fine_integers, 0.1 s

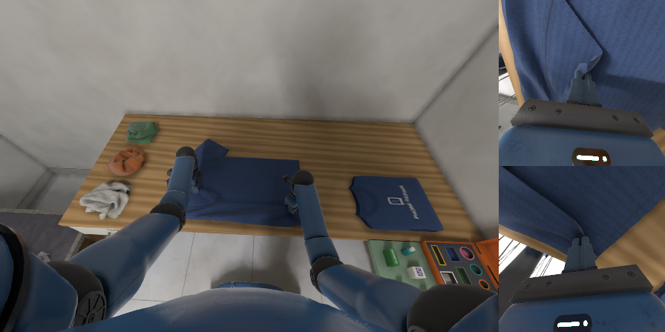R 481 -173 843, -10 0 -100, 68 -73 -7, 4. L 565 284 839, -15 0 -99, 99 1 -15, 4. Base. Head 3 54. Camera 103 4 1698, 58 3 -81, 5 -100 0
48082,-17294,84293,-28868,-11314,1373,425,56508,28422,83853,-21376,-21490,1639,417,0,0,0,510,9502

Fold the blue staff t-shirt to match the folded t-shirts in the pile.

48103,-17291,83960,-28866,-11333,1371,600,56131,28403,83616,-21373,-21485,1642,598,2,-5,-1,495,9500
